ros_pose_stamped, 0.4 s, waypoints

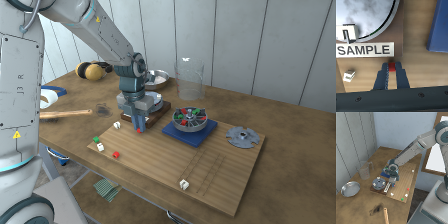R 439 210 895, 0 0 -100, 40 -92 0, 13. Camera 157 -335 1371, 49 66 -57, 78 -63 -6
pose: {position: {x: 0.4386, y: 0.2105, z: 0.8949}, orientation: {x: -0.979, y: -0.202, z: -0.001, w: 0.001}}
gripper: {position: 0.0130}

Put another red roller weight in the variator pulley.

pose: {position: {x: 0.4534, y: 0.2050, z: 0.9199}, orientation: {x: -0.972, y: -0.236, z: -0.001, w: 0.001}}
gripper: {position: 0.0099}
